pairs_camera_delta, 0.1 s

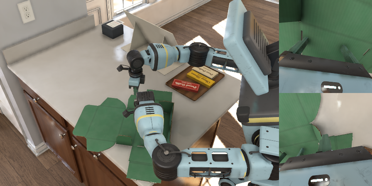R -18 -1 1355, 1 74 67, 18 -66 73, 0. L 24 183 1232, 0 75 66, 13 -66 74, 109. Base. Camera 969, 0 -75 -66

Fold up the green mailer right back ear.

R: position x=-5 y=+21 z=-21 rotation rx=-3.0 ry=-2.0 rz=+1.5 | L: position x=+0 y=+8 z=+6 rotation rx=-0.4 ry=+0.3 rz=-0.2 grip=+1 | base forward=+0 left=+0 turn_left=+0.0
